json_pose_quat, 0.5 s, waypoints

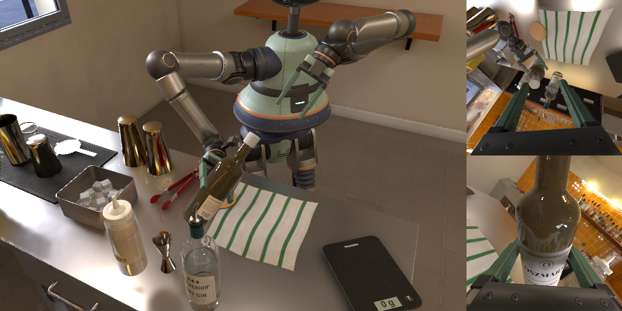R 497 -422 158, 97 -24 3, -21 -75 63, 76. L 428 -190 329, 16 -65 -74, 64 64 -42, 60. Camera 1181 -593 821, -75 24 -61, 32 95 -2
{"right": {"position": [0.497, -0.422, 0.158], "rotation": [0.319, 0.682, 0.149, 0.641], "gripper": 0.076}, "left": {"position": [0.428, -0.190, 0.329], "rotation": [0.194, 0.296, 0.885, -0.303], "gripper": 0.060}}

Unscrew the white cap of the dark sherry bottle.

{"right": {"position": [0.508, -0.381, 0.162], "rotation": [0.323, 0.663, 0.214, 0.640], "gripper": 0.066}, "left": {"position": [0.445, -0.206, 0.320], "rotation": [0.234, 0.321, 0.853, -0.339]}}
